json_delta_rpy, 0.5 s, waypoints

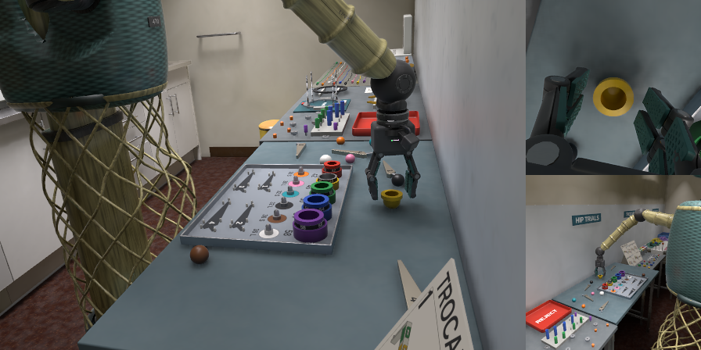R 865 -224 45, 0 0 -100, -97 -26 0, 66. Base. Camera 919 -1125 431, -34 87 -35, 94 33 -9

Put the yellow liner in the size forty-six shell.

{"arm": {"position": {"x": 0.2, "y": 0.1, "z": 0.2}, "rotation": {"roll": 0.0, "pitch": 0.2, "yaw": 0.2}, "grip": 0.24}, "base": {"forward": 0.5, "left": 0.0, "turn_left": 0.0}}
